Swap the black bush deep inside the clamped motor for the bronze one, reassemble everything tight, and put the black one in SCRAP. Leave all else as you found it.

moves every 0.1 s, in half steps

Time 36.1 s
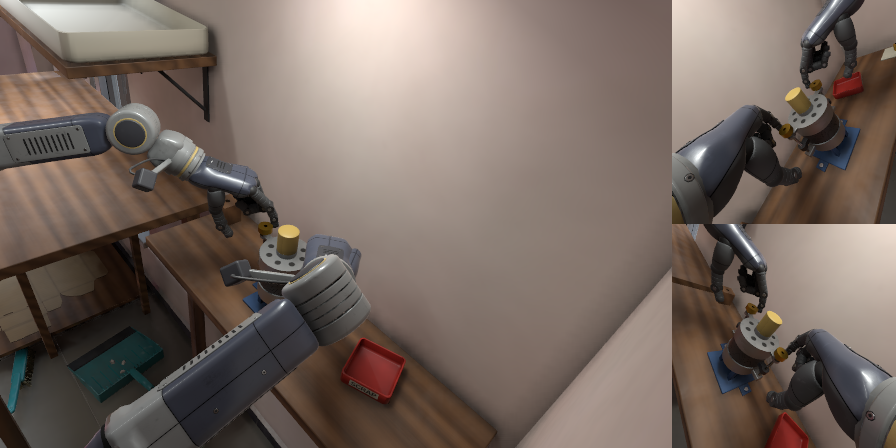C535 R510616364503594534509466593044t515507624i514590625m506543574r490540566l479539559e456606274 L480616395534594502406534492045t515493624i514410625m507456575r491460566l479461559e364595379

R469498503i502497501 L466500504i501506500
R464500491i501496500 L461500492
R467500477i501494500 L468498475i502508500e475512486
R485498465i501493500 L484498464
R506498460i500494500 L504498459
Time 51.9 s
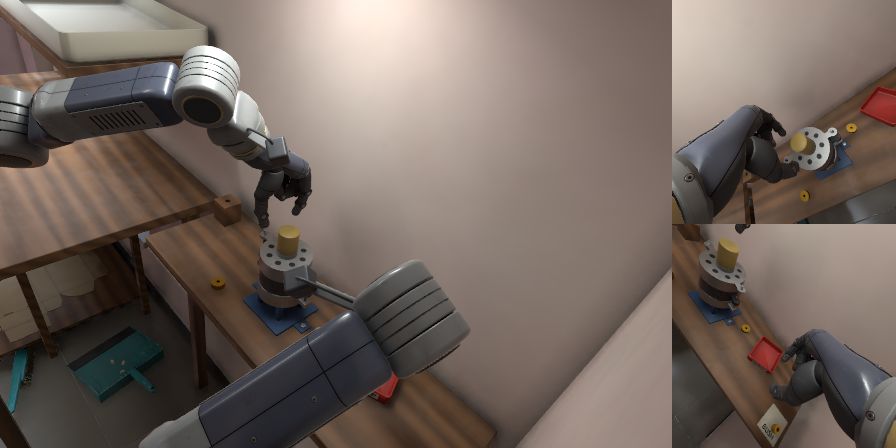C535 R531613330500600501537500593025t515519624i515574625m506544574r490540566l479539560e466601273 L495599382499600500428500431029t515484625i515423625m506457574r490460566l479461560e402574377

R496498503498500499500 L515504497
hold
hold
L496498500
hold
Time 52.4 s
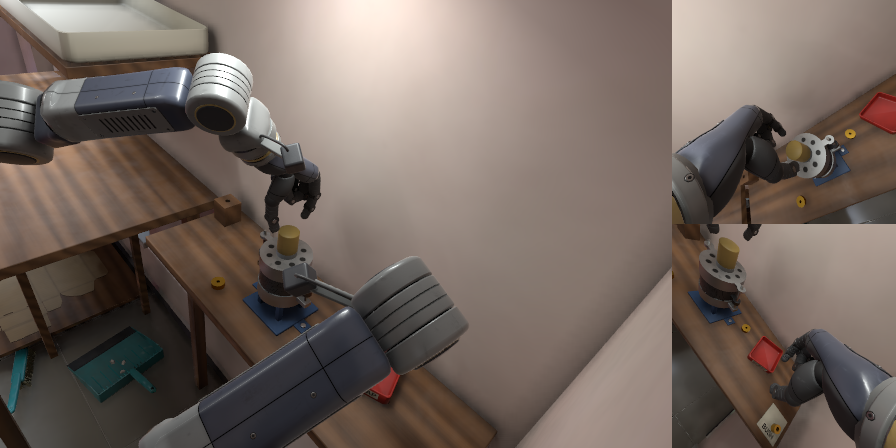C535 R530613330500600500537500593025t515519624i515574625m506544574r490540566l479539560e467601273 L497599382500600500428500430029t515484625i515423625m506457574r490460566l479461560e404572376

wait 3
Li500499501m500500501
Lt500506501i501492502m500499512
Lt500516501i505482501m499487533
Lt500524499i507480499m499456546
Lt500521497i506481497m501443536
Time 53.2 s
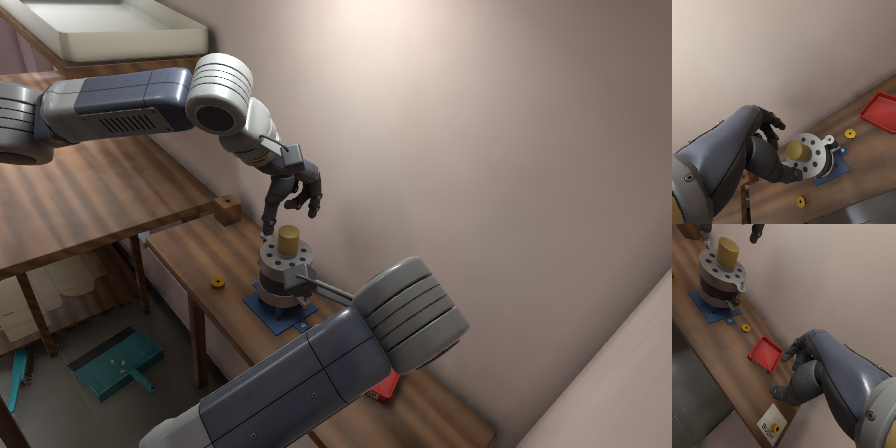C535 R530613330500600500537500593025t515519624i515574625m506544574r490540566l479539560e467601273 L497599382500600500428500430060t515500626i519405627m505442610r490460566l479461560e404572376

Li504489497m501454516
Lm501475502
hold
Lt500501500
R497498501
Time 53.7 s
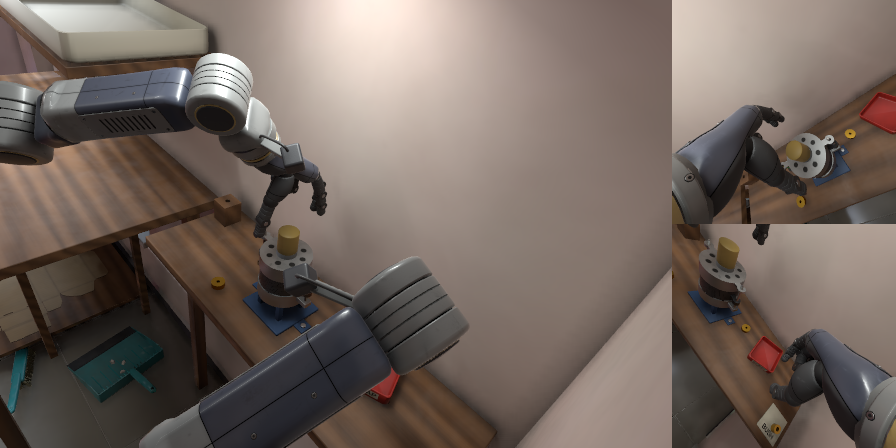C535 R530613330500600500537500593025t515519624i515574625m506544574r490540566l479539560e467601273 L497599382500600500428500430096t515512623i523395624m506394626r490460566l479461560e404572376

hold
hold
L497522501t500497501i500506502m500503500
L496546500498498499500t500489502i500517502m500512500
L495548502t500489501
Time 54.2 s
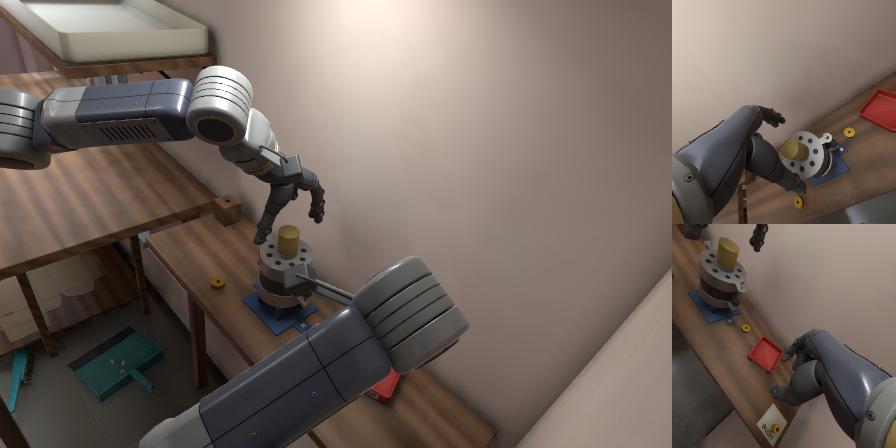C535 R530613330500600500537500593025t515519624i515574625m506544574r490540566l479539560e467601273 L497604381500600500429500430093t515509624i523402626m506398626r490460566l479461560e403575375

L496534503t500487500i500511500m500511500
L497518501t500490500i500510500m500512500
Lt500489500i500510500m500512500
L496498498t500487500i500509500m500512500
Li500504500m500505500
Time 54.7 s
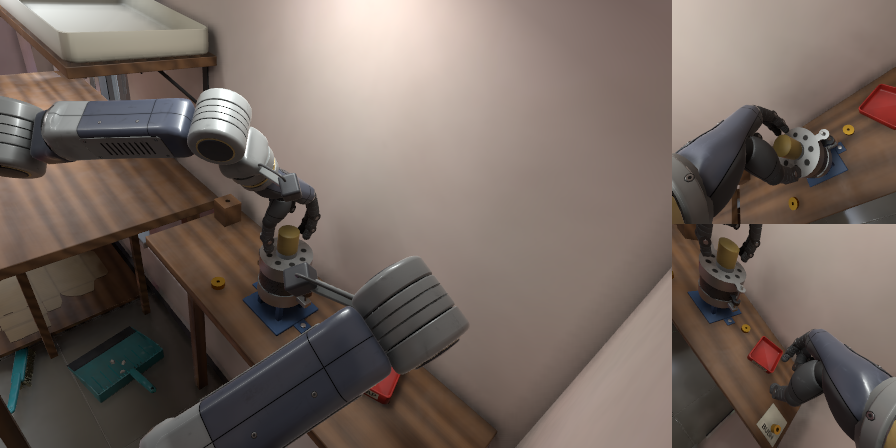C535 R530613330500600500537500593025t515519624i515574625m506544574r490540566l479539560e467601273 L497609382500600500429500430055t515489625i523421626m506418626r490460566l479461560e402577375

Lt500497500i500502500m500505500
Lt500502500m500501500
Lt500494499i500505499m500505499r500499499l500500499
L497498501t500498500i500500499m500501500r500499500l500499500
Lt500493499i500503499m500504499
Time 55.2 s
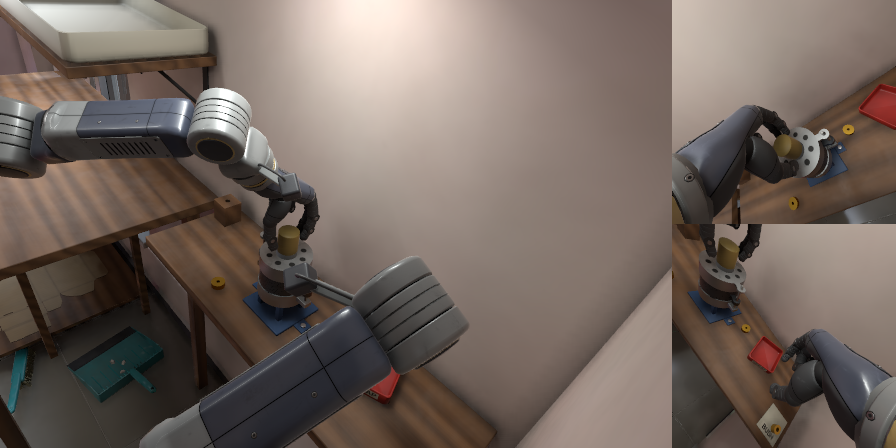C535 R530613330500600500537500593025t515519624i515574625m506544574r490540566l479539560e467601273 L497609382500600500429500430043t515482624i523425625m506423625r490460565l479461559e402577375

Lt500501500i500498500m500499500r500500501l500500501
L496498500
hold
Lt500496500i500504500m500504500
hold
Lm500505500
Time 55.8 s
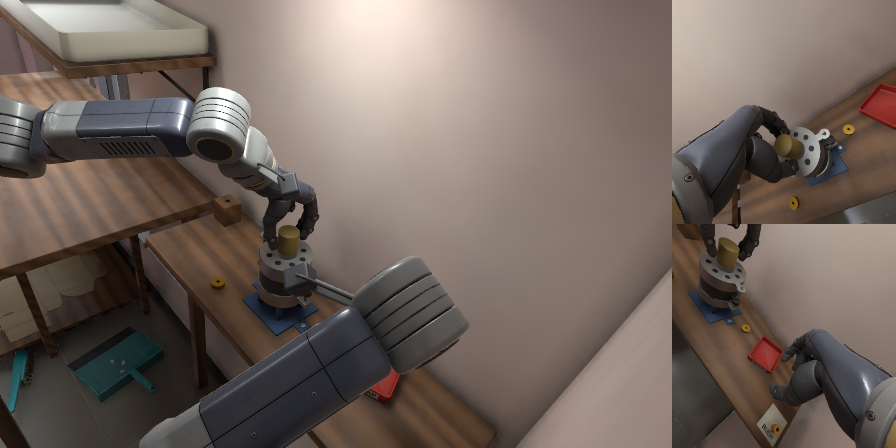C535 R530613330500600500537500593025t515519624i515574625m506544574r490540566l479539560e467601273 L497609382500600500429500430040t515481624i523426625m506425625r490460566l479461560e402577375

Lt500496500i500504500m500504500
Lm500504500
Lt500497500i500504500m500504500
Lt500497500i500499500m500504500
Lt499500500i500499500m501500500
Lt500492499i500503500m500503499r500500499l500500498
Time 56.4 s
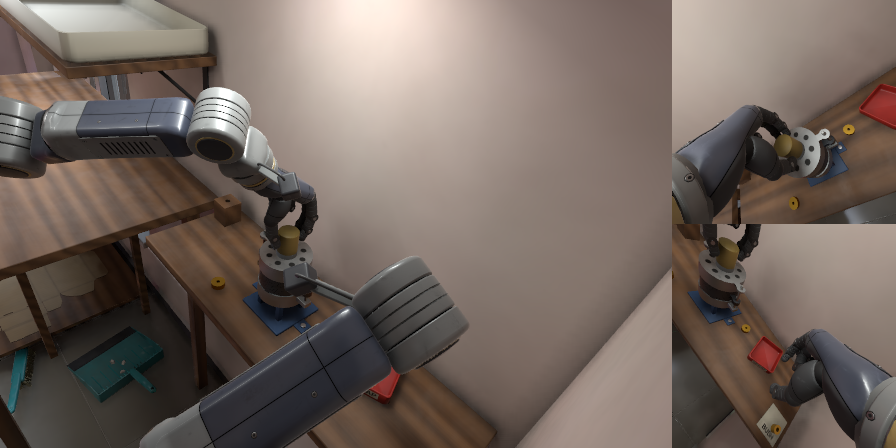C535 R530613330500600500537500593025t515519624i515574625m506544574r490540566l479539560e467601273 L497609382500600500429500430032t515476624i523429625m506431625r490460566l479461560e402577375

Lt501484496i499508498m500507497r500500497l501500497
L498484499t501489498i500505499m500505498
L498458499t501489497i499506499m500506498r500500497l501499497
L498436499t502487497i499507499m500507498r500500497
L496428498l500500498
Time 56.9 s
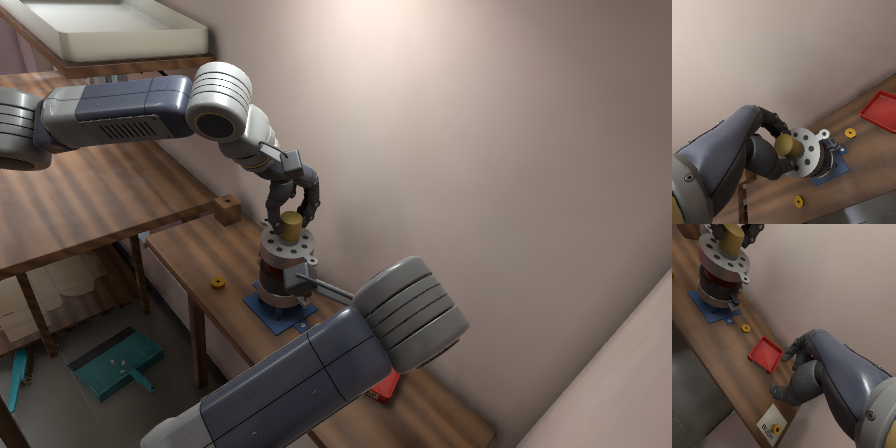C535 R530613330500600500537500593025t515519624i515574625m506544574r490540566l479539560e467601273 L497600382500600500429500429028t515474624i523430625m506432625r490460562l479460556e403574376

L491430504t502485496i499508498r500500497l500500498e508468514
L479436513t501482495i499509498m500508497l500500498e500472521
L457456529t501481495r500500497l500499498e478492527
L430480548t501479494i499512497m499511497l500499498e449518534
L410498560r499499498l500499498e430532537
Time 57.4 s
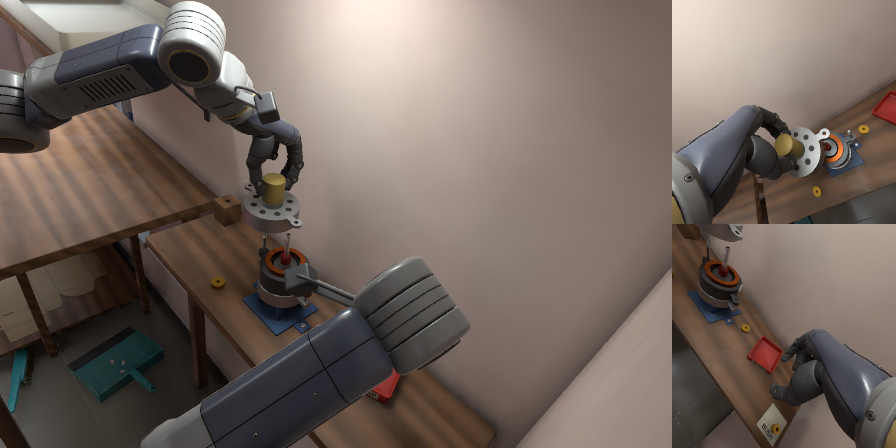C535 R531613330500600500537500593025t515519624i515574625m506544574r490540566l479539560e467601273 L489589388500600500429500430027t515474624i524431625m506432625r491460558l479459553e399571382

L405504564e423536533
R496498500 L406506563e424532527
L407506561r500499499l500499499e425530520
L409508562e426528514
L409510562e424528509
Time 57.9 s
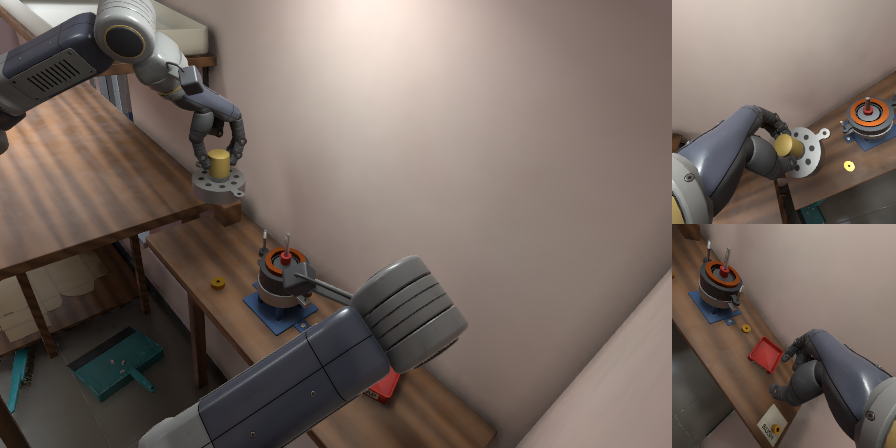C535 R530613330500600500537500593025t515519624i515574625m506544574r490540566l479539560e466601273 L461591407501600500429500430027t515474624i524431625m505433625r490458556l478458551e378581388

L416526557t502479494r500498499
L428554547
L444578535
L461594524
L475602516e461544458
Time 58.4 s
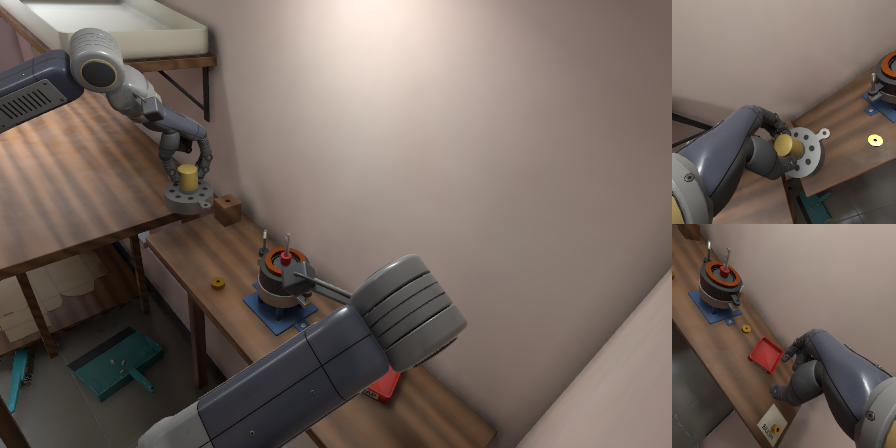C535 R530612330500600500537500593025t515519624i515574625m506544574r490540566l479539560e467601273 L446610418500600499429500430027t515474624i524431625m505433625r490457556l478458551e360593382

L484606509e469538458
L488598505e479532459
L493584501e487524465
L496564498
L498544499
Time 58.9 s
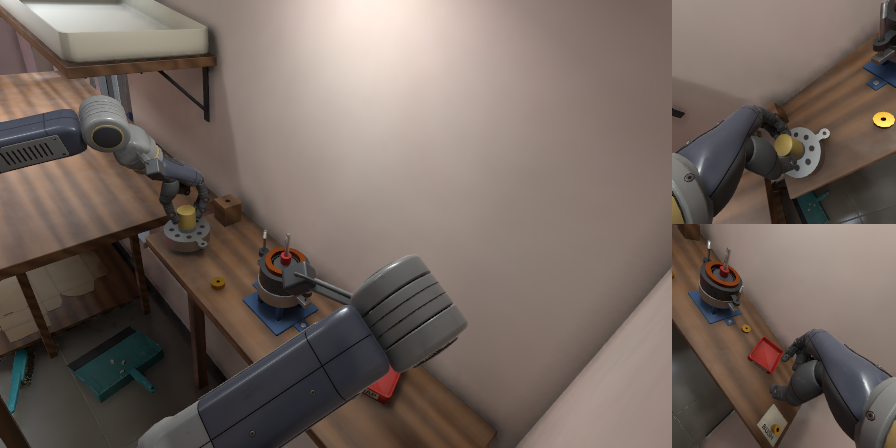C535 R530613330500600500537500593025t515519624i515574625m506544574r490540566l479539560e466601273 L444633419500600499429500430027t515474624i524431625m505433625r490457556l478458551e355601372

L498524499
L498508499
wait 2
Lt501489498i499506499m500505498
Lt501500500i500500501m500501500
Lt500501500i500498500m500499500
Lt500502500i500497500m500497500
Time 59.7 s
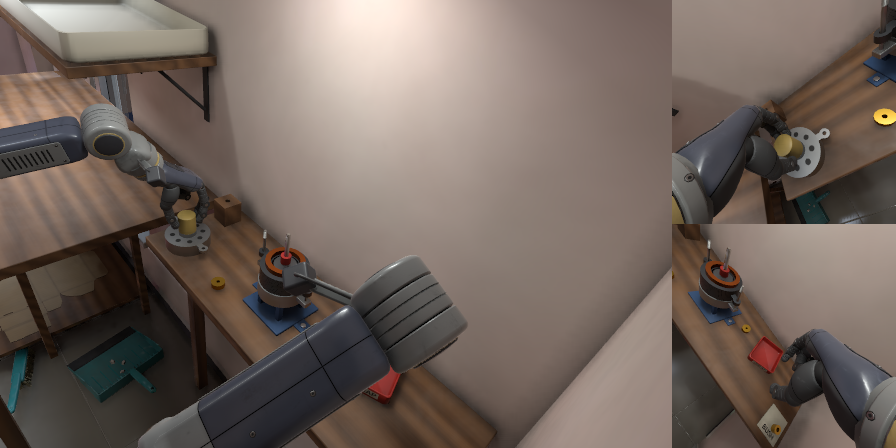C535 R530613330500600500537500593025t515519624i515574625m506544574r490540566l479539560e466601273 L444635419500600500429500430031t515476624i524429626m505431626r490457556l478458551e355602371

Lt500503500i500496500m500496500
Lt500508500i500493500m500491500r500501502l500501501
Lt500515500i500486500m500484500r500504504l501503503
L498492499t500521500i500479500m500479500r500501505l500501504
L498472499t500525499i500475499m501476499r500501503l500501503
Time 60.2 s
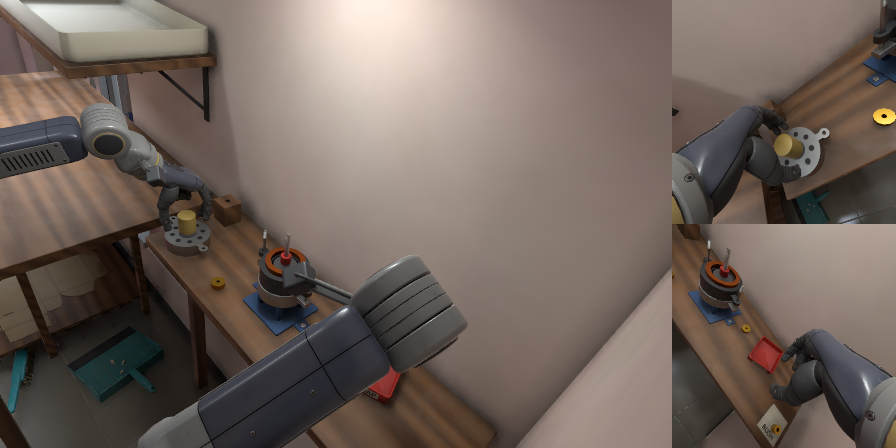C535 R530613330500600500537500593025t515519624i515574625m506544574r490540566l479539560e466601273 L444634419500600499429500430070t515495625i524409626m506410626r490459560l478460554e354602371

L502450496500502500500t500521498i500482498m501480499r500499504l500501505
L517442486500506500500i500490498r500500504
L535446474500512500500t500506499l501500504
L550458463500522500500m500498500r500500502l501500502
L561466456500532500500e534470534
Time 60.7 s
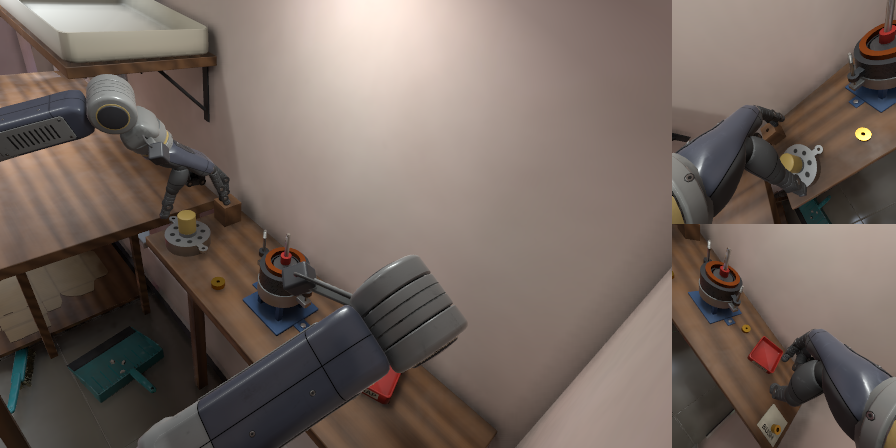C535 R530613330500600500537500593025t515519624i515574625m506544574r490540566l479539560e466601273 L453622413500600499421500439096t515513623i524394624m506394625r490459565l479461559e359597377

L571468450500538500500r500501501e542466537
L578466445500540500500r500501501e553464532
L580464441501540498500e559460526
L580462441501540498500
L580462441498538499500
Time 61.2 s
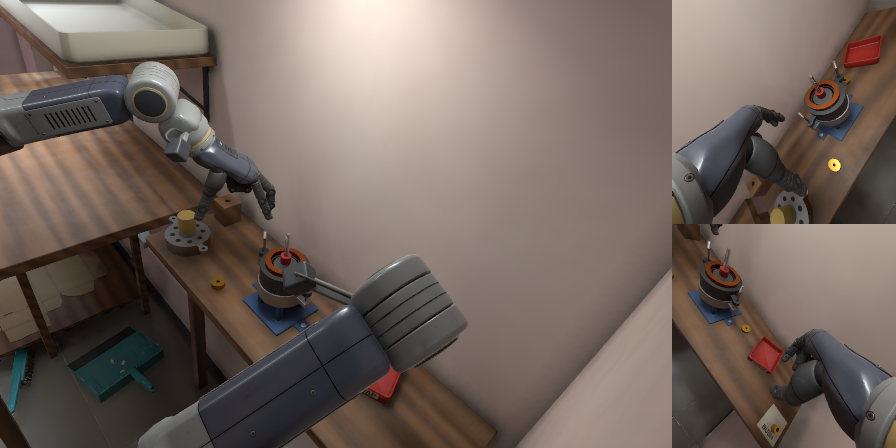C535 R530612330500600500537500593025t515519624i515574625m506544574r490540566l479539560e466601273 L474612398500600500404500473096t515513623i524394624m506393625r490460566l479461560e373587385

L582462442498538499500
L582464442501538498500
L577466444501538498500
L565470452498532499500
L551474462499524497500
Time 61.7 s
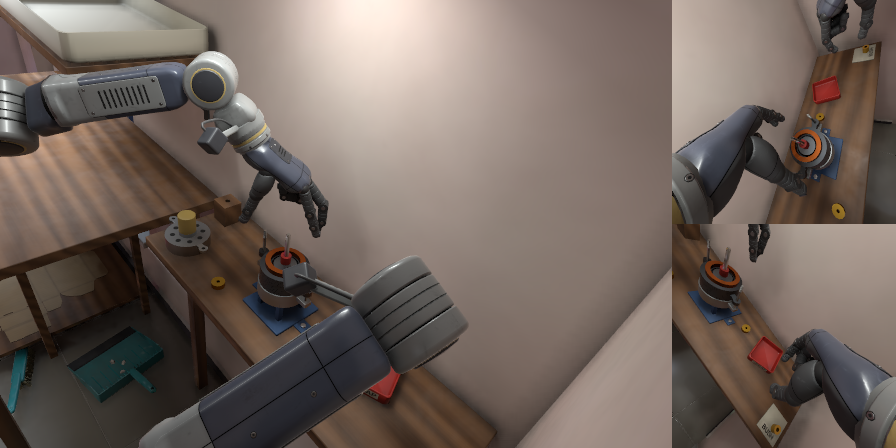C535 R530613330500600500537500593025t515519624i515574625m506544574r490540566l479539560e466601273 L495604384499600499400499505096t515512623i524394624m506393625r490460566l479461560e393575384

L525484480501514498500
L506494494
hold
hold
L495538502
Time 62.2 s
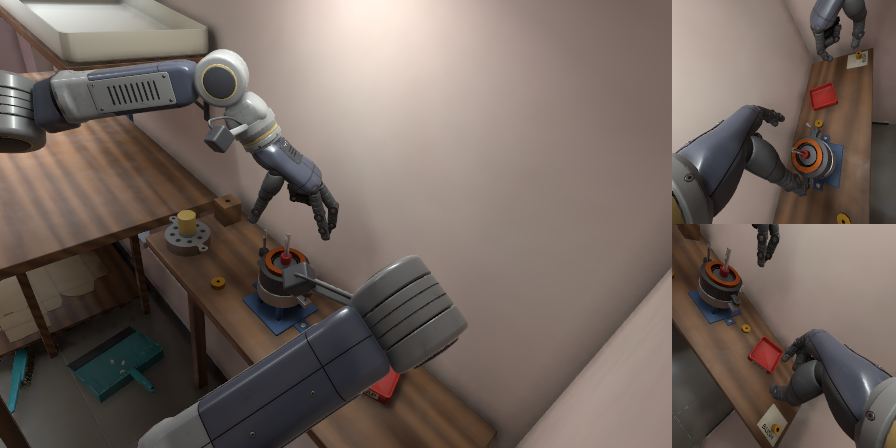C535 R530613330500600500537500593025t515519624i515574625m506544574r490540566l479539560e466601273 L498603382500600500400500509096t515512623i524394624m506393625r490460566l479461560e397572383

L496576500e487528491
L496590500
L496580500
L496562500
L496542500
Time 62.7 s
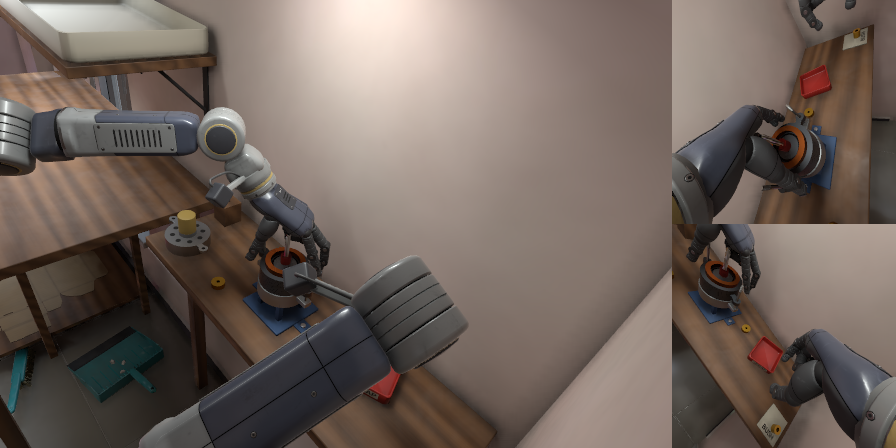C535 R530613330500600500537500593025t515519624i515574625m506544574r490540566l479539560e466601273 L497624383500600500400500509096t515512623i524394624m506393625r490460566l479461560e395580379

L496520498501500498500
hold
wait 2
Lt500495501i500505501m500506500
hold
Lt500495501i500507501m500506500
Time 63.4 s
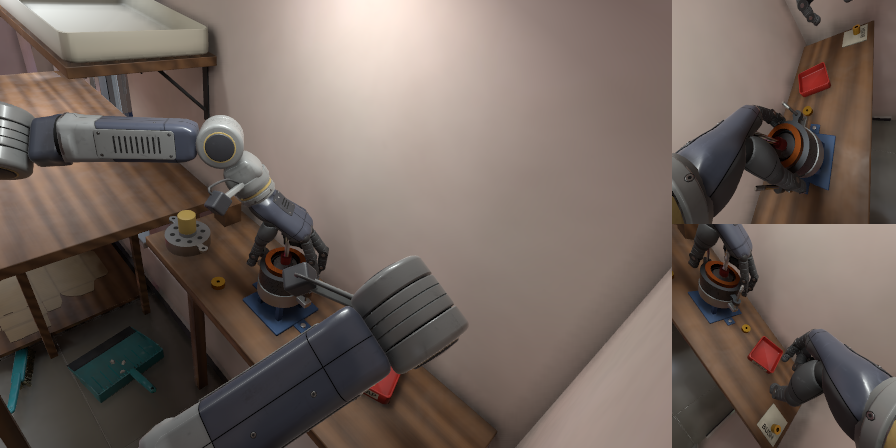C535 R530613330500600500537500593025t515519624i515574625m506544574r490540566l479539560e466601273 L497626382500600500400500509095t515508624i524398625m506398625r490460566l479461560e394581379

Lt500493500i500506500m500506500
Lt500494500i500505500m500506500
Lt500495500i500504500m500506500
Lt500494500i500505500m500505500
Lt500494500i500505500m500501500
Lt500498500i499500500m500501500
Lt501479501i499509501m500510500r500500499l500499499
Lt502459496i499519501m500520498r500500497l500500497
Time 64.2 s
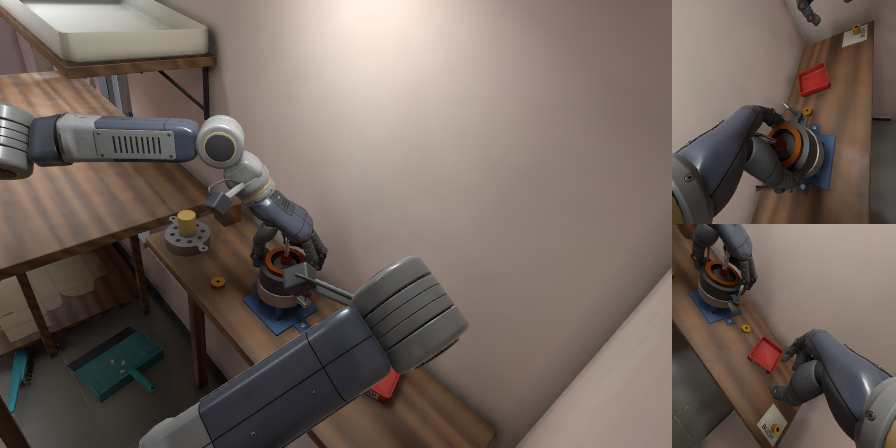C535 R530613330500600500537500593025t515519624i515574625m506544574r490540566l479539560e466601273 L497626382500600500400500509079t515500624i524406625m506405625r490460566l479461560e394581379

Lt504446489i498528499m499527496l501500497
L498490499r500500497l501500497
L498476499t505447487i497528498m500527495r500500497l501499497
L498462499r500500497
L498450499r500500497l500500498
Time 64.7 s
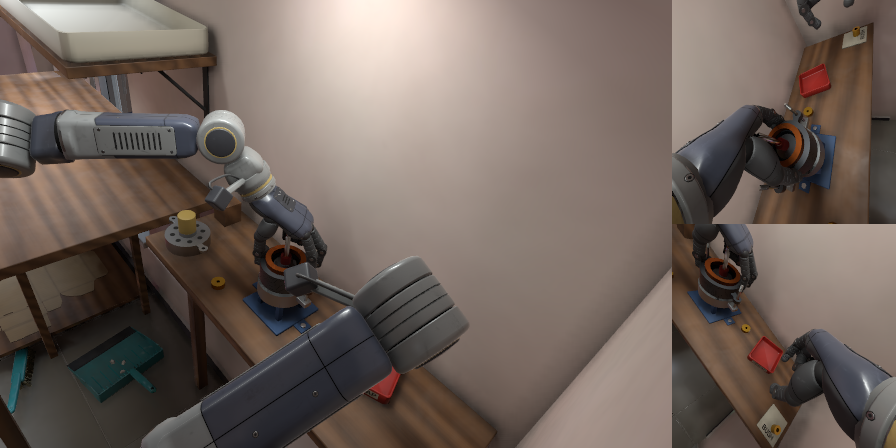C535 R531613330500600500537500593025t515519624i515574625m506544574r490540566l479539560e466601273 L497623382500600500400500509074t515496625i524408626m505407625r490460561l479460555e394580379

L498448499r500500497l500500498
L498444499
L498444499
L498442499r499499499l500499499e507474513
L498434499e508470514
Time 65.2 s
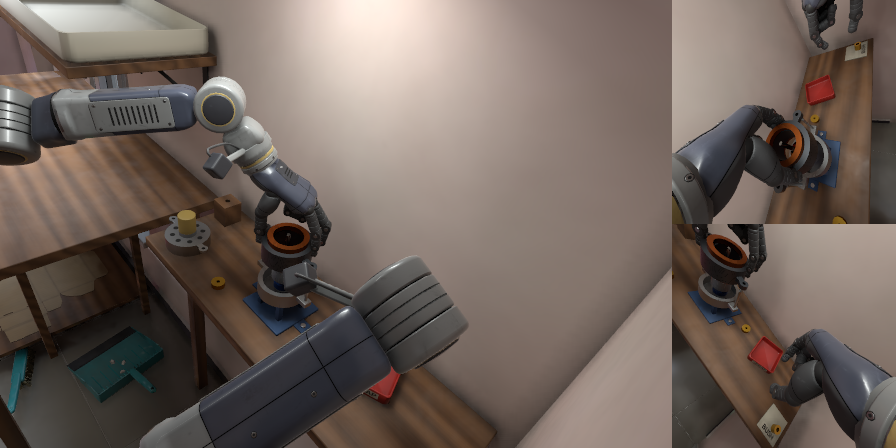C535 R530613330500600500537500593025t515519624i515574625m506544574r490540566l479539560e466601273 L497610382500600500400500509074t515496625i524407626m505407625r490460558l479460552e395576382

L498422499e513464514
L489424508500496500500r500499499l500499499e508468514
L478438524500490500500e493478517
L463462546500482500500e478492520
L454482564498472499500t503448487r500499499e465504522
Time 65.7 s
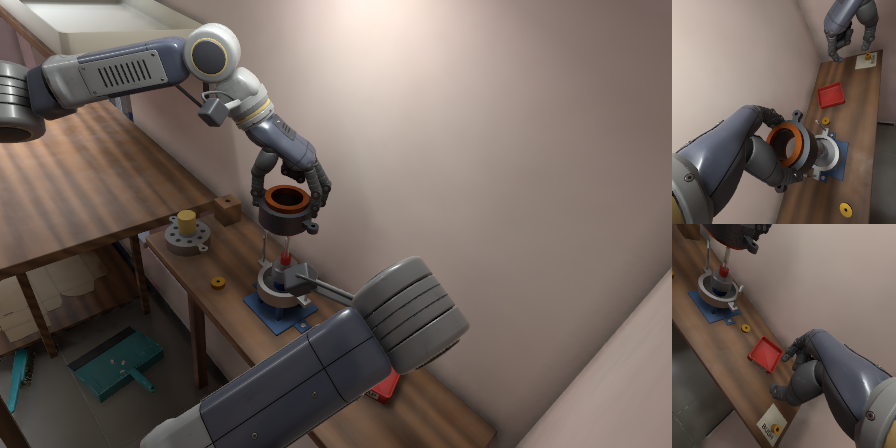C535 R530613330500600500537500593025t515519624i515574625m506544574r490540566l479539560e466601273 L493595388500600500400500502074t516496625i524407626m505407625r490458557l478458551e394570386

L449500572498464499500e458514518
L448516570500462500500e458520514
L454534559502466501500e461526504
L462554548500470500500e466532495
L473574537500480500500e472536489
